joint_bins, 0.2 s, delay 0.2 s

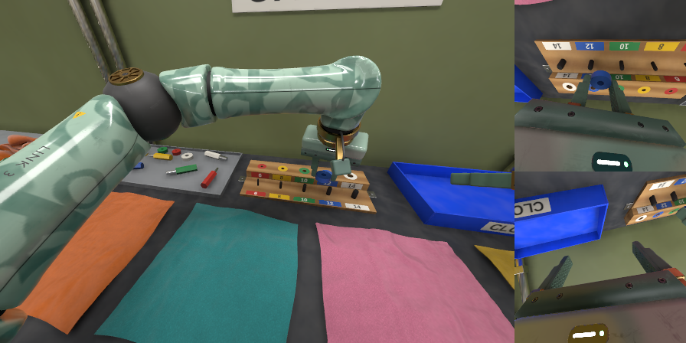R joints 136 73 -94 119 -116 59 -162, 645 -275 130, 74 34 -58, -37 93 8, 110. L joints 134 9 -95 80 122 -101 97, 657 -7 71, 34 -3 -94, 9 100 0, 35. Torso joints 77. Base. Head 20 36. Camera 286 30 317, 76 28 -58, 34 -94 0

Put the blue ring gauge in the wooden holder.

128 128 128 128 128 128 128 255 128 127 129 127 128 128 127 57 128 128 128 128 128 128
